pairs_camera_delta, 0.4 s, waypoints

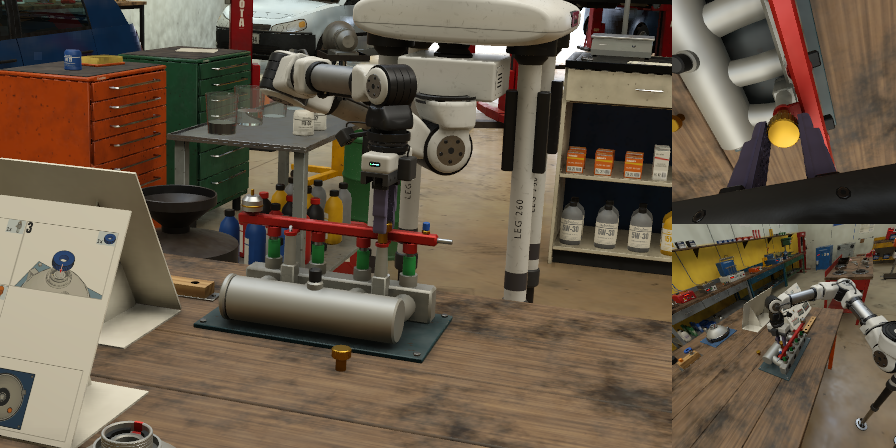R 78 -1 1658, -4 97 24, 39 -21 90, 27. Base. Camera 575, 4 -97 -24

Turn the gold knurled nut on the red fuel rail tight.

position x=-1 y=+0 z=+0 rotation rx=-0.6 ry=+16.0 rz=+4.0 grip=+10 | base forward=+0 left=+0 turn_left=+0.0
